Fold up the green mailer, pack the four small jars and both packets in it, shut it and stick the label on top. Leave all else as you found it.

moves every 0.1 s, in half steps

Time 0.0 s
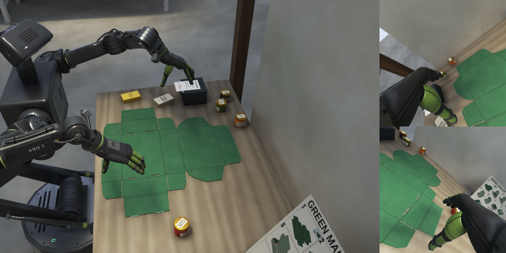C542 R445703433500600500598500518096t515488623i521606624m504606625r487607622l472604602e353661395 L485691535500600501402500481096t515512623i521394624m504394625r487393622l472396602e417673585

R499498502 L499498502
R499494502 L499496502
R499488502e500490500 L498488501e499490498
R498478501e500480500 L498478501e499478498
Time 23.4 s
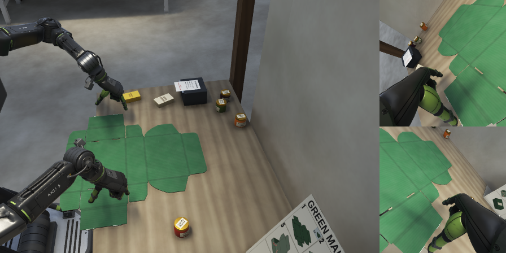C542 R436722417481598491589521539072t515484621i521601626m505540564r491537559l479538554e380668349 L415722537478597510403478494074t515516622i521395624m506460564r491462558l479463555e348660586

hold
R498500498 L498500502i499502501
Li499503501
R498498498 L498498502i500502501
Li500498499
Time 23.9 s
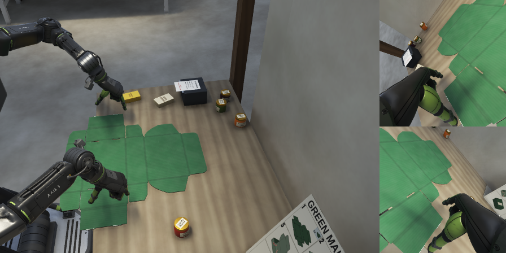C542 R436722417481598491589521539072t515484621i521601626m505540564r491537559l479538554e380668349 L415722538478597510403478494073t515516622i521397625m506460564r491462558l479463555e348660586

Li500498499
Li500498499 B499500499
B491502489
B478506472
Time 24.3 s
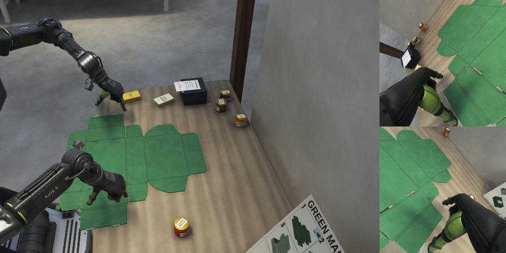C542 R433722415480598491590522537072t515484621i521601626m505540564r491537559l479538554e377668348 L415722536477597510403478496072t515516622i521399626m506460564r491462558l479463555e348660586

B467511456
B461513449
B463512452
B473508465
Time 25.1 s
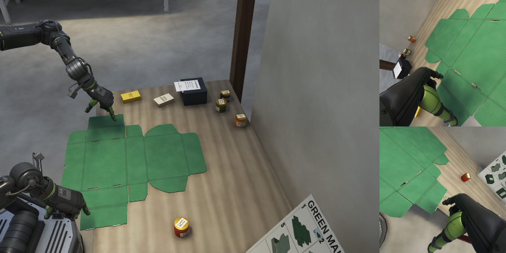C542 R407722400479598495595522523072t515483621i521601626m505540564r491537559l479538554e338668344 L407722523479597514403478511072t515516622i521399626m506460564r491462558l479463555e350660582

L492496500500500500500
hold
hold
hold
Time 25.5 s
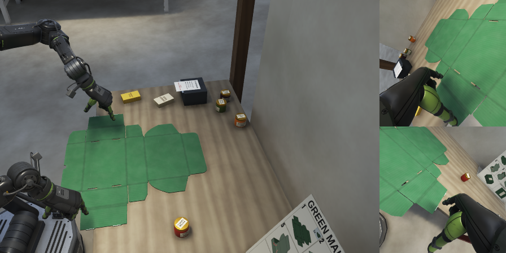C542 R405722400479598494595521523072t515483621i521601626m505540564r491537559l479538554e338668343 L406722523480597514403478511072t515516622i521399626m506460564r491462558l479463555e349660582

hold
hold
R499500538504498496500 L502496522488506502500
R497500578508496492500 L507494544478510506500
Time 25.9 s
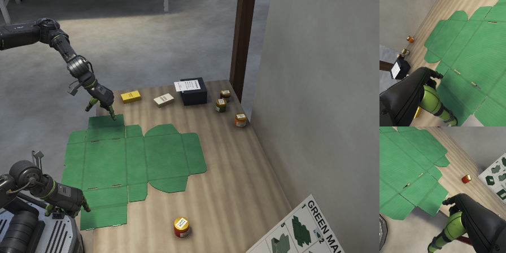C542 R406722406481598497595519524072t515483621i521601626m505540564r491537559l479538554e339669345 L407722525478597509404477515072t515516622i521399626m506460564r491462558l479463555e348659584

R496500596510496490500 L513492556474512506500
R497502594510496490500 L515492556472512506500
R499504592510496490500 L513494554472512506500
R499502590510496490500 L513494552474512506500
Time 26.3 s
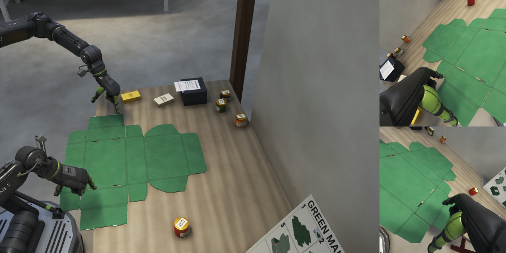C542 R406723427488599503595510528072t515483621i521601626m505540564r491537559l479538554e345677353 L410721537472596492407476529072t515516622i521399626m506460564r491462558l479463555e339656589

R499502588510496490500 L513494552474512506500
R499502588510496490500 L513492552474512506500
R499504590510496488500e527530554 L513492550474512506500
R499502590510496488500 L513494550474512506500
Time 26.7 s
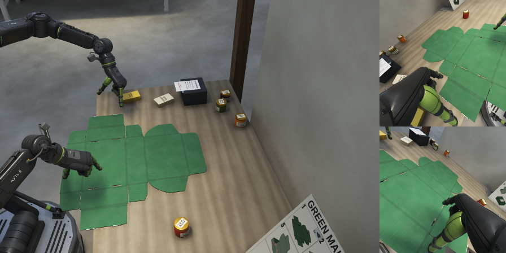C542 R407724447496599510595501532072t515483621i521601626m505540564r491537559l479538554e351685364 L413720548466591476412478541072t515516622i521399626m506460564r491462558l479463555e337656590

R499502590510496490500 L513494550474512506500
R497504582510498492500 L513494544474508506500
R495502552508498494500 L512496522478496512500
R494502518504500494500 L514496502486482520500
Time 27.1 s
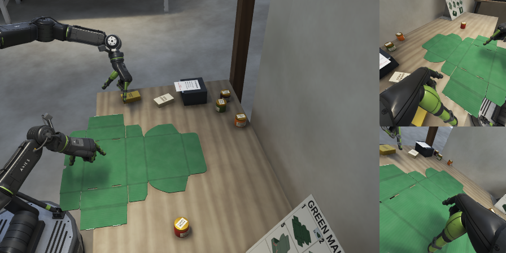C542 R407725462501599515594494533072t515483621i521601626m505540564r491537559l479538554e355691376 L416719555459582460414479545072t515516622i521399626m506460564r491462558l479463555e342660587

R496504502502500496500 L516494494490474522500
R494504502502500498500 L514496494490472524500e522498488
R494502504502500498500 L512498494490474524500
R494502504 L514496496490474524500
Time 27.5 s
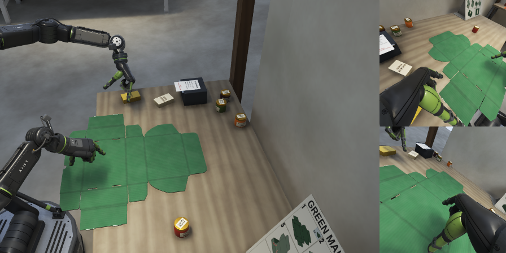C542 R406726463503599516594492533072t515483621i521601626m505540564r491537559l479538554e354692376 L419718553455570445411465529072t515516622i521399626m506460564r491462558l479463555e346660584

R494504504502500498500 L514496494490472524500
R494504504 L514498494490472524500
R494502504502500498500 L514498494490474524500
R494502504 L512496494488474522500
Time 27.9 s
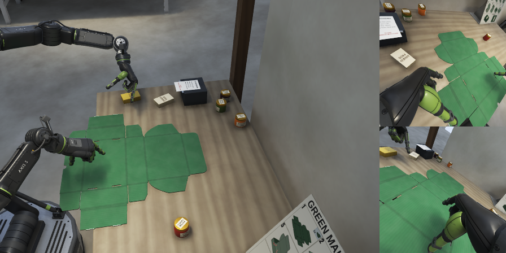C542 R405727464504598517594490533072t515483621i521601626m505540564r491537559l479538554e353693377 L423718552456557431414451514072t515516622i521399626m506460564r491462558l479463555e350661582

R494504504502500498500 L512496494488474522500
R496504504502500496500 L512498494490474524500
R496502504 L512498492490472524500
R494502504502500498500 L512496492490472524500
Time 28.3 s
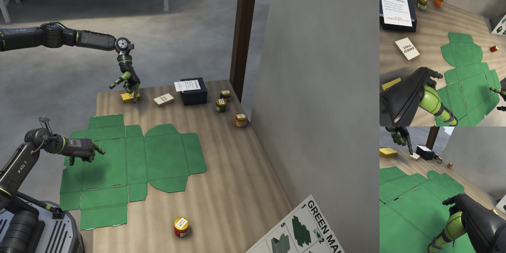C542 R405728466506598518594488533072t515483621i521601626m505540564r491537559l479538554e352695377 L426717550463543418423437502072t515516622i521399626m506460564r491462558l479463555e352662580

R494504504 L510496494490474524500
R494504504502500498500 L510496494488474524500
R494504502 L510498494488474524500
R494502502502500498500 L510498492490474522500
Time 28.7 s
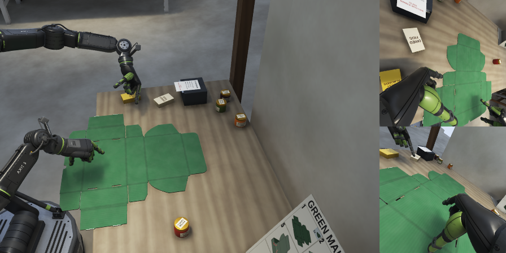C542 R404730467507598519594487533072t515483621i521601626m505540564r491537559l479538554e351696378 L430717549473530408436423493072t515516622i521399626m506460564r491462558l479463555e354663578

R496502504 L510496492490472522500
R496502504502500498500 L510496494488472524500
R494504504502500496500 L510496492488474524500
R494504504 L510496490490474524500
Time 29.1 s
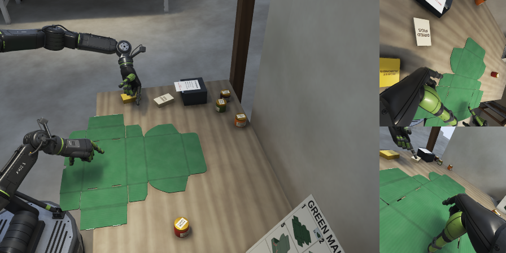C542 R403731468509597521593485533072t515483621i521601626m505540564r491537559l479538554e350697378 L433716547489519402453412489072t515516622i521399626m506460564r491462558l479463555e354664578

R494504504 L510494492490474524500
R494502504500500498500 L510494492490474522500e502496500
R494502504502500498500 L510496492488474522500e500494500
R494504504502500498500 L510494492488472524500
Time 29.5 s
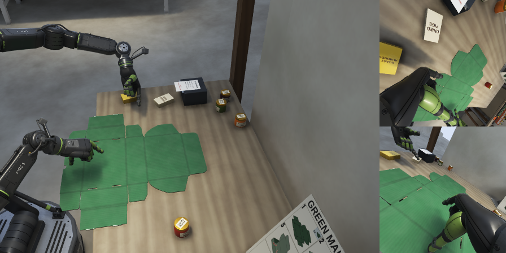C542 R403732469510597521593483532072t515483621i521601626m505540564r491537559l479538554e349698379 L436715546506510401472405489072t515516622i521399626m506460564r491462558l479463555e353664578

R496504504502500498500 L510496490490472524500
R494502504502500496500 L510496490490474524500
R494502504 L508496492488474524500
R494502504502500498500 L508494490488474522500
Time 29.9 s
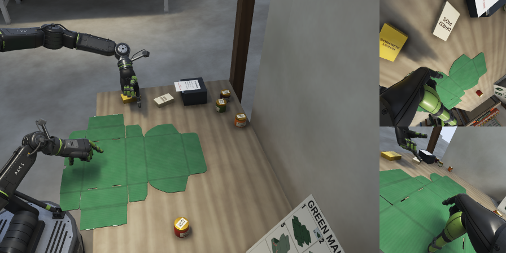C542 R402733471512597522593481532072t515483621i521601626m505540564r491537559l479538554e348699380 L440715544525505403493401493072t515516622i521399626m506460564r491462558l479463555e353663579

R496502504 L508494490490476522500
R496502502 L508494492492478520500
R496502500500500498500 L504494494494484512500
L500496496498492506500
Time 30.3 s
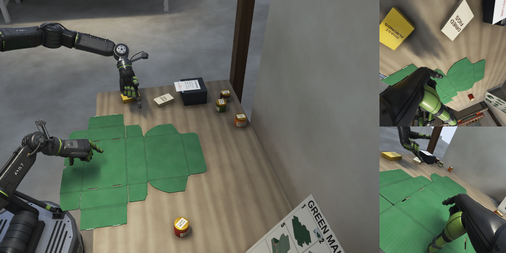C542 R401734472513597522593480532072t515483621i521601626m505540564r491537559l479538554e347700380 L442714543538504408505400498072t515516622i521399626m506460564r491462558l479463555e351663580

R498498500
L500496498500500500500
hold
hold
hold
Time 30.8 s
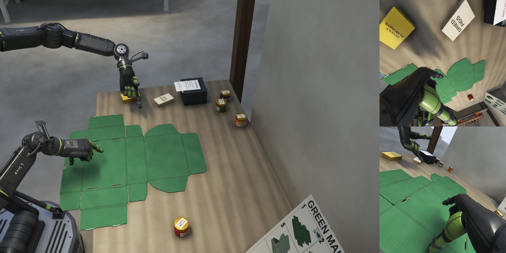C542 R401734472513597522593480532072t515483621i521601626m505540564r491537559l479538554e347700381 L442714543539504408506400498072t515516622i521399626m506460564r491462558l479463555e352663580

hold
L496496496
hold
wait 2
R492518496506500486500e478510488 L498510490
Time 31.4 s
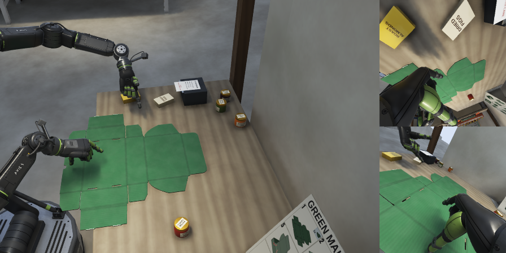C542 R401734472513597522593480532072t515483621i521601626m505540564r491537559l479538554e347700381 L442714543539504408506400498072t515516622i521399626m506460564r491462558l479463555e351663580

R488536496512500472500 L500522484
R484540496512500470500 L500524482500500502500
R486534496510500474500 L498520486
R488524496508500482500 L498516490
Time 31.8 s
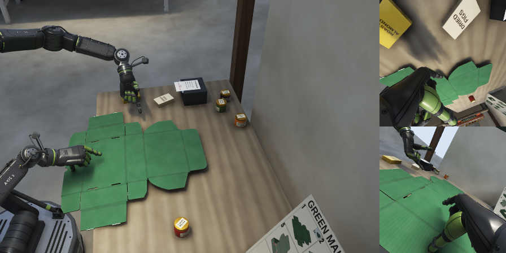C542 R400741471531590529586460530072t515484622i521601626m505540564r491537559l479538554e335706378 L442719540539504408507400498072t515516622i521399626m506460564r491462558l479463555e353665578

R492514498504498490500t501500500 L500508492502500500500
R496506500t502499500
hold
R498500498
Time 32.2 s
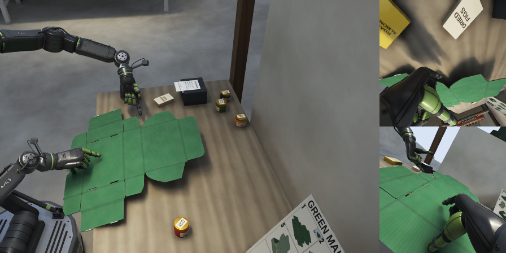C542 R399743472535588531584456531072t516484622i521601626m505540564r491537559l479538554e332707378 L442721539538505408507400498072t515516622i521399626m506460564r491462558l479463555e353666577

Rt501499500
Rt500499500 L498498496
Rt499499500 L508506478
L517512458
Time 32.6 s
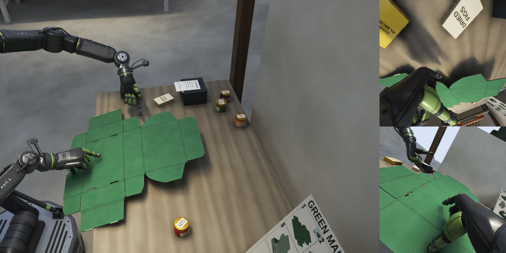C542 R399743472535589531584456531072t516483621i521601626m505540564r491537559l479538554e332707378 L443722538539505408507400497072t515516622i521399626m506460564r491462558l479463555e354666576

Rt499500500 L519510450500502500500
L515504452
Rt499501500 L515500454
L515500454e520498480
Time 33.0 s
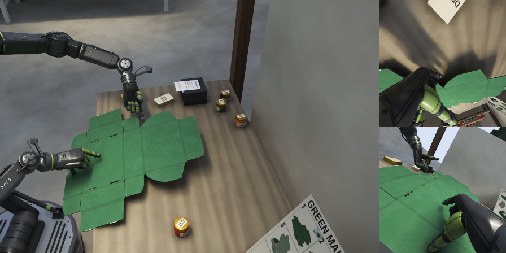C542 R399743471535589531585456531073t516483621i521601626m505540564r491537559l479538554e332707378 L447724527538505407507400498072t515516622i521399626m506460564r491462558l479463555e358669571

Rt498502500 L513500454
R502496498 L511500456500500498500
R510486500496502510500t497501500 L502498472500502486500
R520478502492502522500 L490498490500504472500
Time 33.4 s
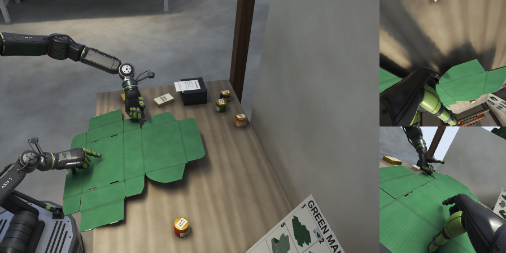C542 R399743471534589530585457530072t516484621i521601626m505540564r491537559l479538554e334707379 L450724519537504407505400498072t515516622i521399626m506460564r491462558l479463555e361669568

R522472506490500526500 L484498500499504466500
R520472506490498528500 L482498498500504470500
R518476504490498528500 L488496498500502480500i501496499
R516484500488500528500
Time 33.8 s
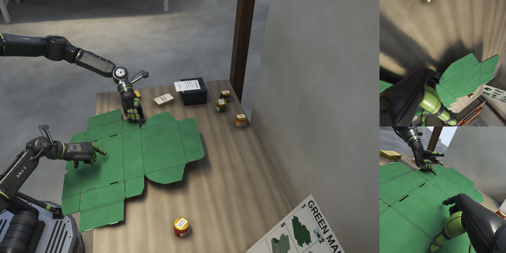C542 R404738472513596523592480532071t513485621i521601626m505540564r491537559l479538554e347700381 L447724519534495406482402498073t515516622i521398625m506460564r491462558l479463555e354673572

R516488500488500528500e554466523 Li501496499
R516488502490500528500 Li501496499
R516488502490500528500 Li500497499
R514492502490500528500
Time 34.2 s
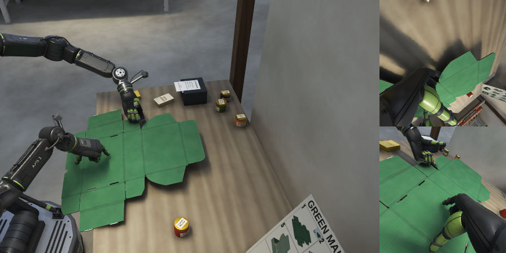C542 R407736473491598515594503533071t513485621i521601626m505540564r491537559l479538554e358694387 L447724519534495406481402498075t515516622i522392624m506460564r491462558l479463555e354673572

R508508502494500516500 Li499500500
R502526500 Li498503501
R498530498500500500500 Li498506502
R498522496i500506498 Li499508503
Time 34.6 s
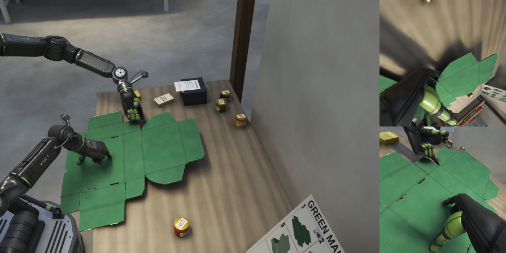C542 R408740473484598513594511533071t513485621i521602625m505540564r491537559l479538554e359693390 L447724519534495406481402498075t515516622i520393624m506460564r491462558l479463555e354673572

R496522496 Li500507502
R498526496i500506498 Li502506502
R498522496i501506498
Ri502505498 Li502499500
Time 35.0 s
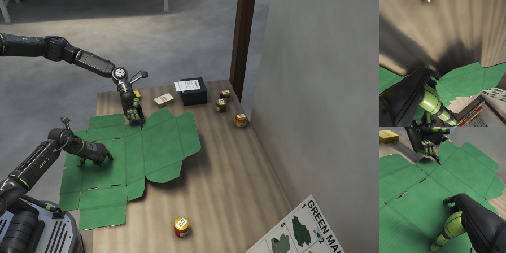C542 R408742473486598514594509533073t513485621i521606624m505540564r491537559l479538554e358695390 L447724519534495406481402498073t515516622i521398625m506460564r491462558l479463555e354673572

Li501496499
Ri502502499 Li500496499
Ri501501499 Li498497499
R496508498i500501499 L492492498502502494500i496500500
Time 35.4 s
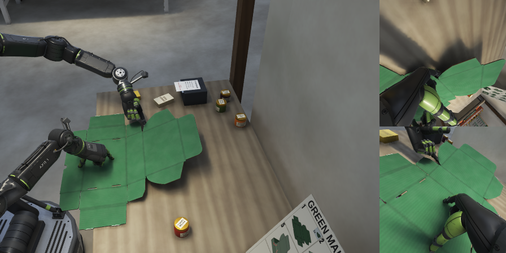C542 R409743473486598514594509533073t513485621i522607624m505540564r491537559l479538554e358695389 L447724519534495406481402498077t515516622i522390622m506460564r491462558l479463555e354673572

R496510498i498502499 L482484494504506480500i495505502
Ri497504498 L474476490506508468500i496509503
R496514496i497506497 L470472488505508464500i498509503
L468474488505508464500
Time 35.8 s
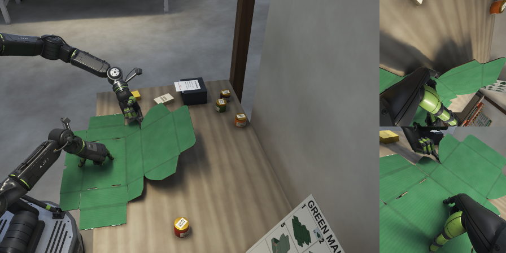C542 R409743474486598514594508533073t513485621i520606624m505540564r491537559l479538554e358695390 L442720518528492404462408496075t515516622i518394624m506460564r491462558l479463555e348675577

L468480488507506466500
Ri501505498 L468486490508506468500
R496512494496500506500i503505498 L466486491506506468500e468512512
Ri504504499 L466488491506506470500
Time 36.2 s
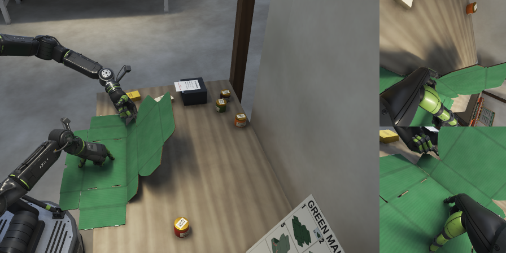C542 R409743473486598514594509533075t513485621i520609623m505540564r491537559l479538554e358695390 L435717516522491403440420494073t515516622i518396625m506460564r491462558l479463555e340677580

Ri505501500 L466490491510508472500
Ri505497501 L466490491510508474500
Ri504493503 L466492489510508476500
Ri502491503 L466494489510510476500
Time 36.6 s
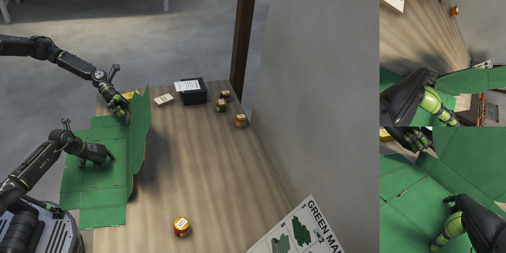C542 R409743473486598514594509532075t513485621i523609623m505540564r491537559l479538554e358695390 L428716515515495401425434492073t515516622i518396625m506460564r491462558l479463555e333679582

Ri500494502 L464498489512510476500
Ri498495502 L464500487512508478500
Ri496495502 L464502487512506478500
Ri495495502 L464502487512506478500
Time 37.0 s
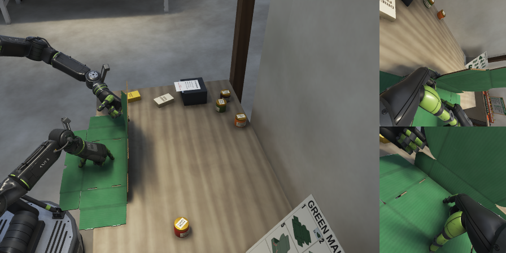C542 R409743473486598514594509533073t513485621i522607624m505540564r491537559l479538554e358695390 L421716514510502401414449490073t515516622i518397625m506460564r491462558l479463555e327681584

Ri495493502 L464504487512506482500
L466506489512504484500
Ri498494502 L468508488512504486500
Ri500495502 L468510488512504486500
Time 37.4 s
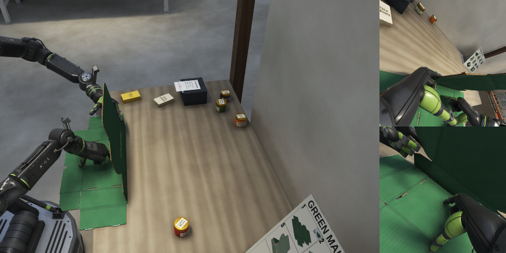C542 R409743474486598514594509533073t513485621i519605624m505540564r491537559l479538554e358695390 L414717512508510401408462489072t515516622i518398625m506460564r491462558l479463555e322682585

Ri502495502 L468512490512502484500
Ri504496502 L468514490512502484500
Ri504496501 L470516488510502484500
Ri503497501 L482510492504500492500
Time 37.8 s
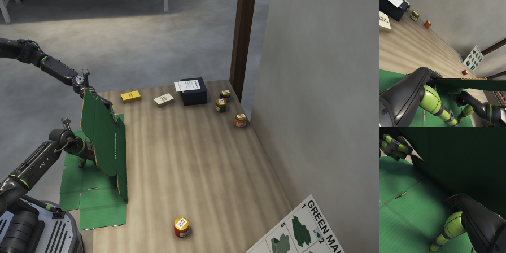C542 R409743473486598514594509533072t513485621i522605625m505540564r491537559l479538554e358695390 L409720511509518402404475487072t515516622i518399625m506460564r491462558l479463555e315685584

Ri501499500 L508496498494500508500
Ri499503499 L522490504490500516500
Ri497506498 L514494502
Ri496506497
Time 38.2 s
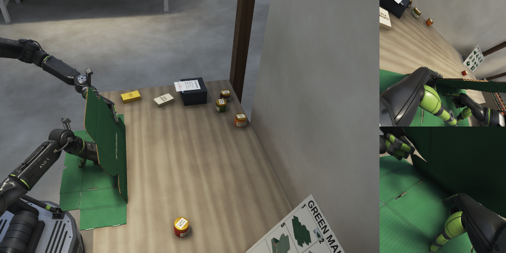C542 R409743473486598514594509533073t513485621i522606624m505540564r491537559l479538554e358695390 L411719511508514401406469488071t515516622i518401626m506460564r491462558l479463555e318684584

Ri496505498
Ri496502499
Ri497495502
Ri499494502 L510494500496500506500e514490504
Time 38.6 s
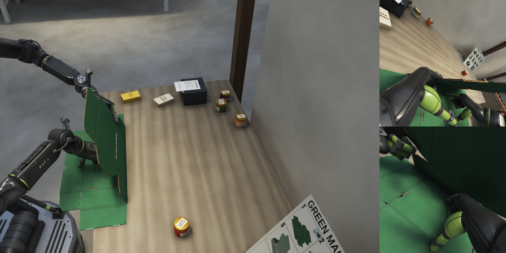C542 R408743474486598514594509533074t513485621i519609623m505540564r491537559l479538554e358695390 L411719511508514401406469488071t515516622i519400626m506460564r491462558l479463555e318684584

Ri501494502 L526486504488500516500
Ri503494502 L540484507482498524500
Ri504494502 L546490509482496530500
L546492509482494532500
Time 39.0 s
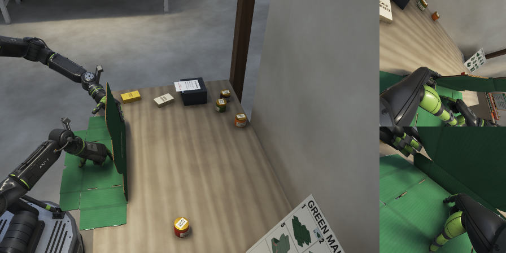C542 R409743473486598514594509533073t513485621i522606624m505540564r491537559l479538554e358695390 L419717513508504400413452491071t515516622i518401626m506460564r491462558l479463555e326681584

L546492509481492532500
Ri500494502 L542496507482490530500
Ri499495502 L536500505488492528500
Ri497495502 L532502505490492528500
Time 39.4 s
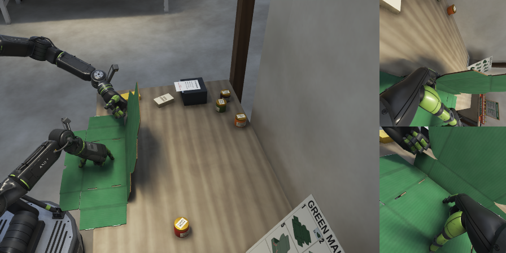C542 R409743473486598514594508533073t513485621i523606624m505540564r491537559l479538554e358695390 L427716514514495401425434493071t515516622i518401626m506460564r491462558l479463555e334679582

Ri496494502 L532502505492492526500
Ri496494502 L530504504492492526500
L530504504490492526500
L528504504492494526500
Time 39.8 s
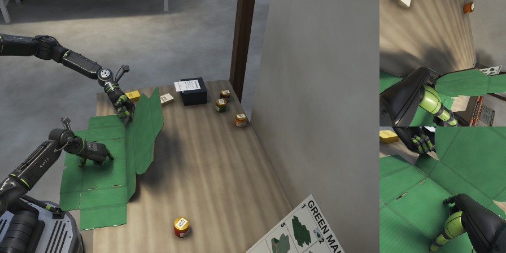C542 R409743474486598514594509533073t513485621i520606624m505540564r491537559l479538554e358695390 L436717516522491403442419495071t515516622i518401626m506460564r491462558l479463555e341677580

Ri499495502 L526506502494494526500
Ri501495502 L526508502496494526500
Ri502495502 L524510502496496526500e536484483
Ri502495502 L524510504494496526500
